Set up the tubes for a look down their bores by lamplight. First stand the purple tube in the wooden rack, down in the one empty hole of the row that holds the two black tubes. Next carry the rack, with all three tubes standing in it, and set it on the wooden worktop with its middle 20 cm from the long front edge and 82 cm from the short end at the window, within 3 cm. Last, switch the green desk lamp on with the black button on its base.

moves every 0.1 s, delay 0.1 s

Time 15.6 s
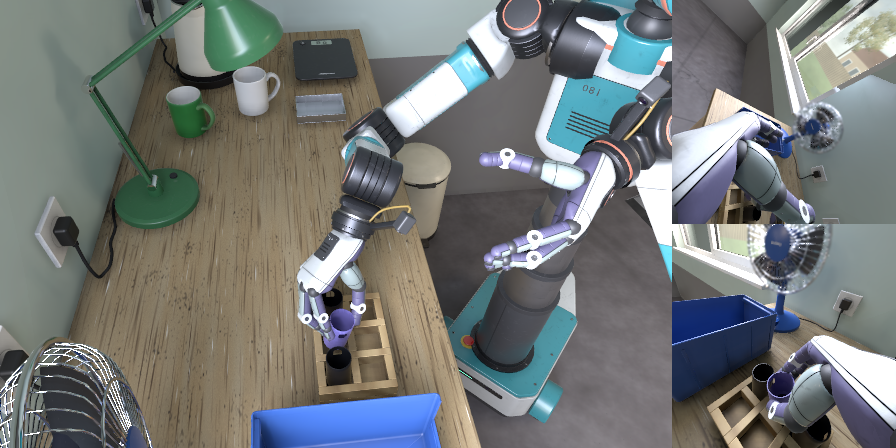C547 R504658349519590461413497450030t515522622i521566623m504568623r488562620l472563608e520653455 L547596350400506506503464593093t515510622i521397619m504395623r487394619l472398598e639647345

R502503500
R502501499
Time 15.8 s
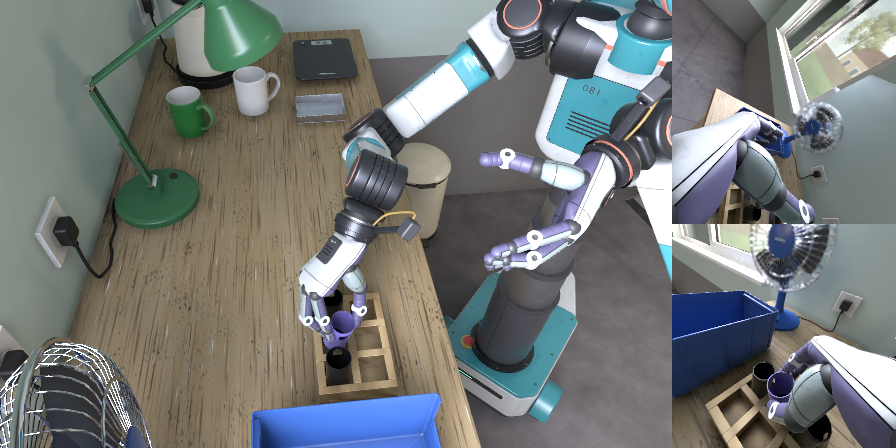C547 R504658349518591463414497450030t515522622i521566623m504568623r488562620l472563608e520653454 L546596350400506506503464593093t515510622i521397619m504395623r487394619l472398598e639647345

R502501499499500499500
R500501500498500498500
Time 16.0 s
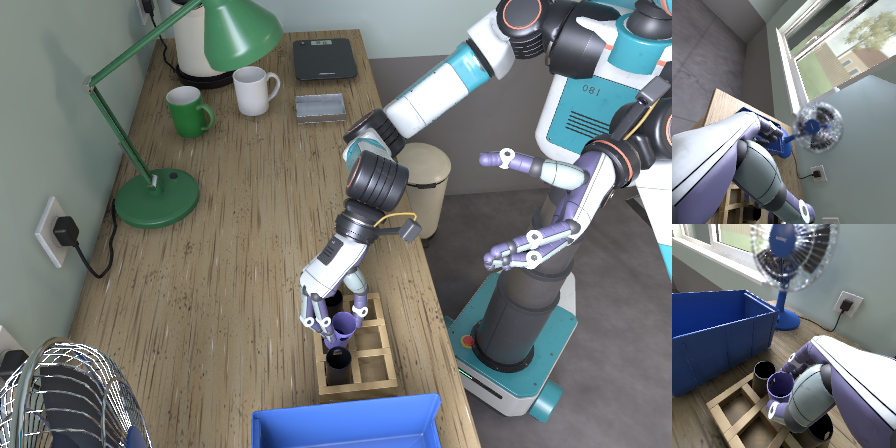C547 R505659349519591462414497450030t515522622i521566623m504568623r488562620l472563608e520653454 L546596350400506506503464593093t515510622i521397619m504395623r487394619l472398598e639647345

R498502502496500496500
R497504504495500494500
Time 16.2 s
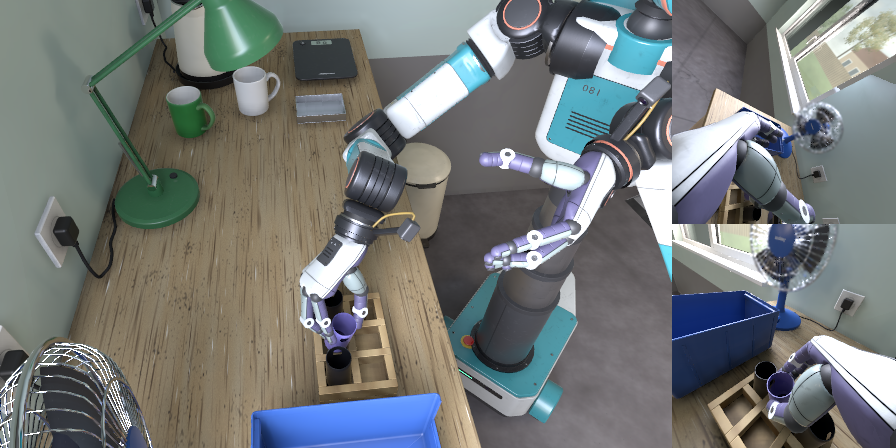C547 R504659349520590461414498450030t515522622i521566623m504568623r488562620l472563608e521654455 L546596350400506506503464593093t515510622i521397619m504395623r487394619l472399598e639647345

R497505504495500493500
R497506504496500494500
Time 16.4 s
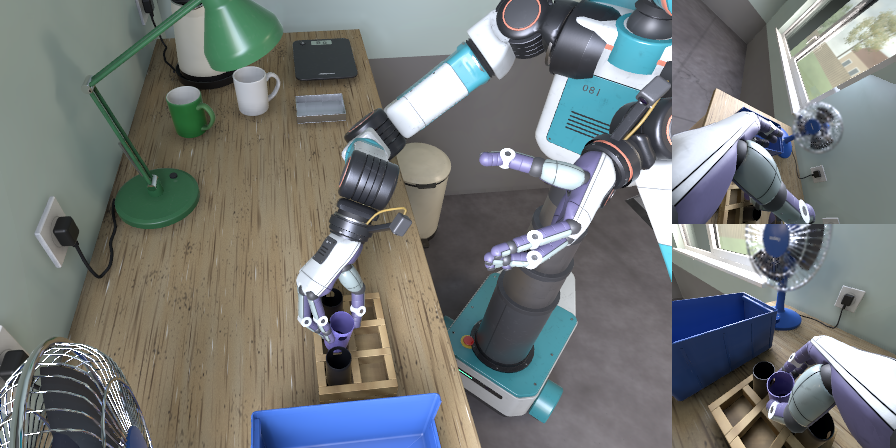C547 R504659350525587457413500450030t515522622i521567623m504568623r488562620l472563608e521655457 L546596350400506506503464593093t515510622i521397619m504395623r487394619l472399598e639647345

R497507504496500494500
R501499500500500500500
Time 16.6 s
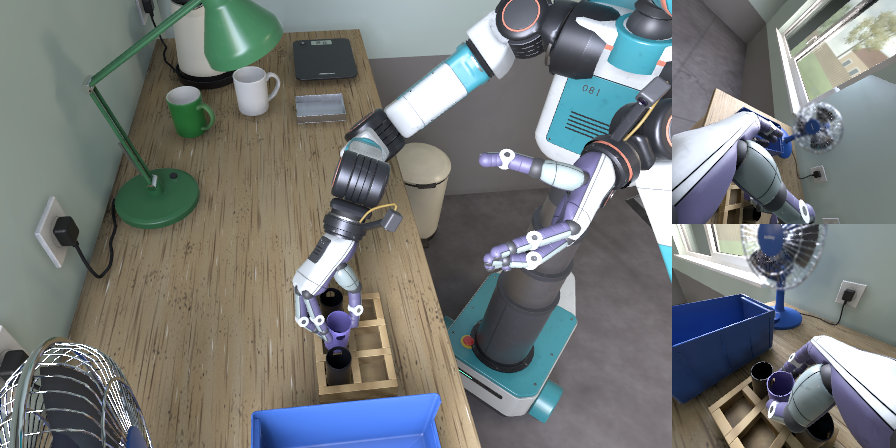C547 R503659350528584454414502450030t516522622i521567623m504568623r488562620l472563608e521656458 L546596350400506506503464593093t515510622i521397619m504395623r487394619l472399598e639647345

hold
hold
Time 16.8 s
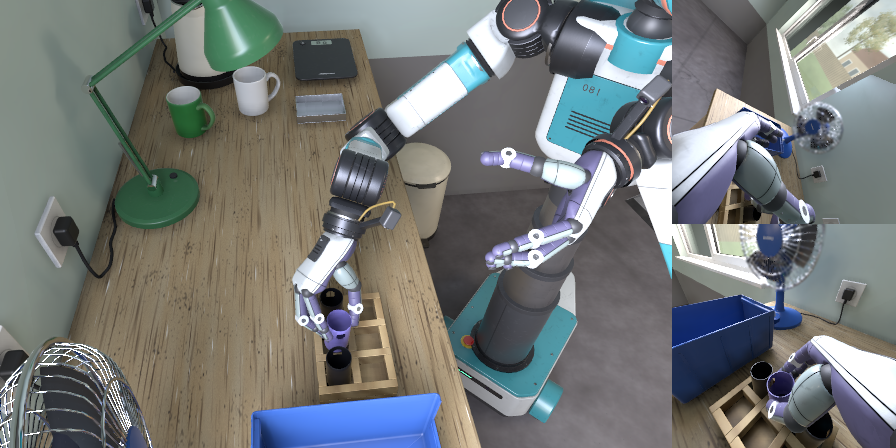C547 R503659350528585455414501450030t515522622i521566623m504568623r488562620l472563608e521656459 L547596350400506505503464593093t515510622i521397619m504395623r487394619l472399598e640647345

hold
R499500502
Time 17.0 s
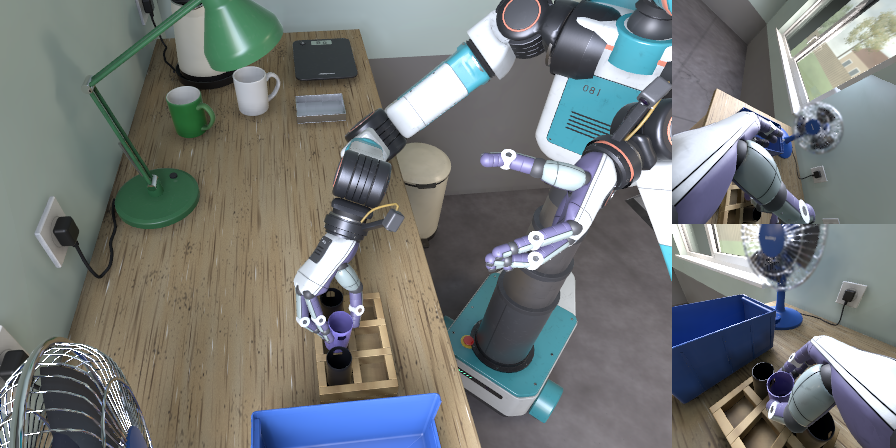C547 R503659350528585455414501450030t515522622i521566623m504568623r488562620l472563608e521656458 L547596350400506505503464593093t515510622i521397619m504395623r487394619l472399598e640647345

hold
Rt502518496m500493498
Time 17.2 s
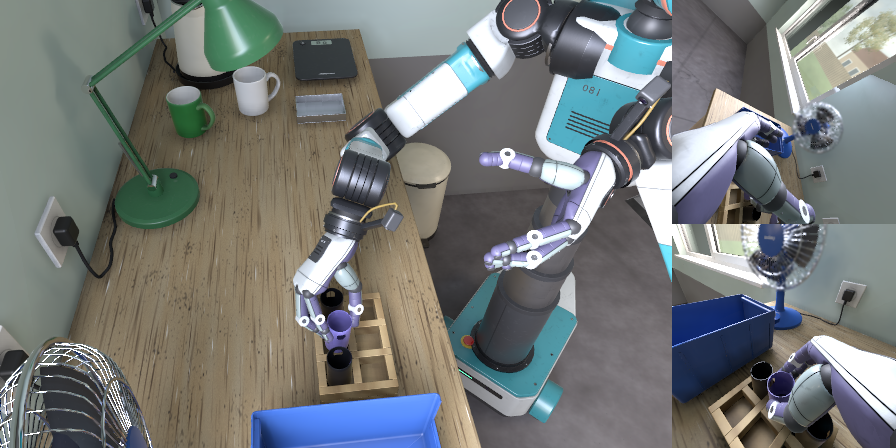C547 R503659350528585455413501450030t515522622i521566623m504568623r488562620l472563608e521656458 L546596350400506506503464593093t515510622i521397619m504395623r487394619l472398598e639647345

R499500501499500499500t502513497i499493498m500494498
R499500501497500498500
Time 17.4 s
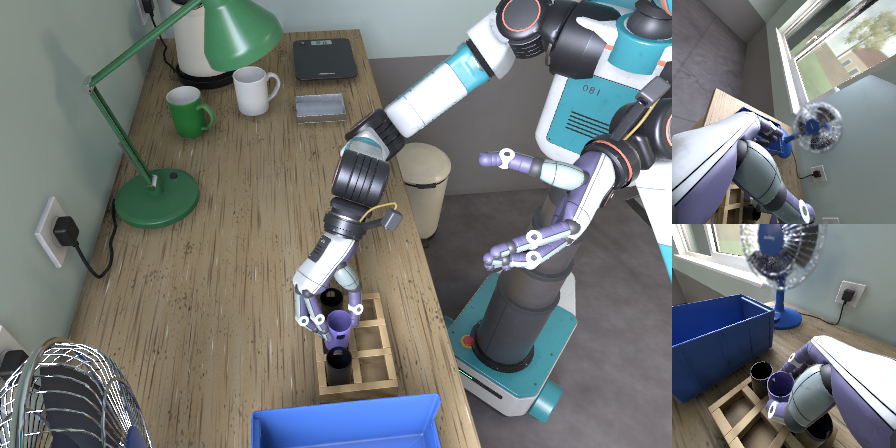C547 R503659350528585455413502450030t516522622i521566623m504568623r488562620l472563608e521656458 L546596350400506506503464593093t515510622i521397619m504395623r487394619l472399598e639647345

R498500502496500496500t501513497
R498501503496500496500m501494499
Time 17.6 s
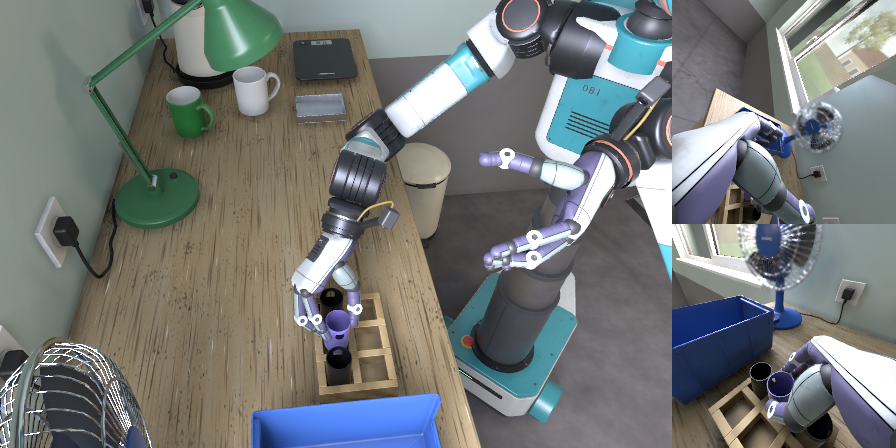C547 R503659351531582452414503450031t516522622i521567623m504568623r488562620l472563608e521657460 L546596350400506506503464593093t515510622i521397619m504395623r487394619l472398598e639647345

R497502502497500497500
R498503502498500497500
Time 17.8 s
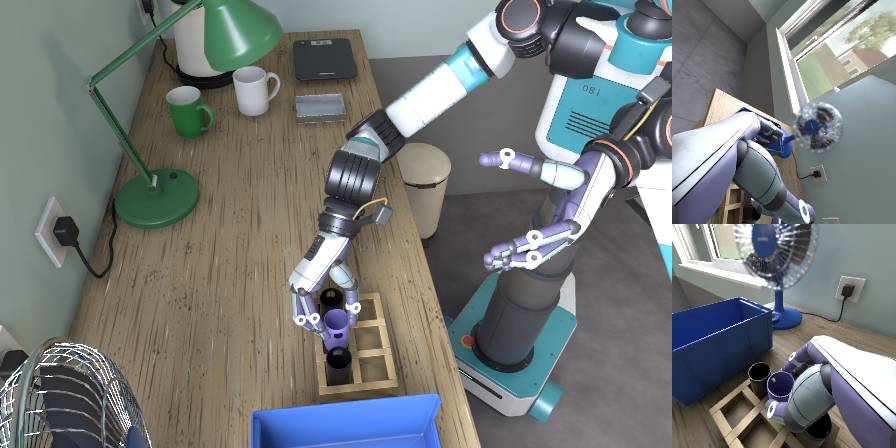C547 R502660351532581450414503450031t516522622i521566623m504568623r488562620l472563608e522657460 L546596350400506506503464593093t515510622i521397619m504395623r487394619l472399598e639647345

R499504501
R500506500t499515497i500492499m500494498
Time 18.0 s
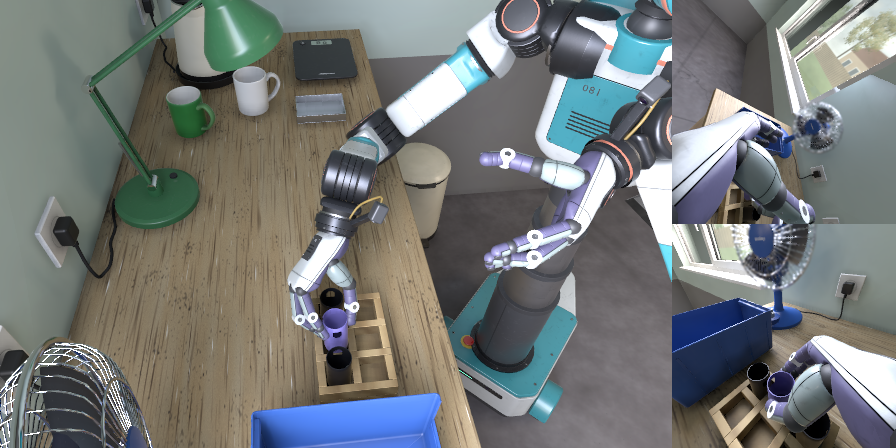C547 R502660351534579449414505450030t516522622i521566623m505568623r488562620l472563608e522658461 L547596350400506506503464593093t515510622i521397619m504395623r487394619l472398598e639647345

R501507499500500500500t499517496i500491499
R501508499
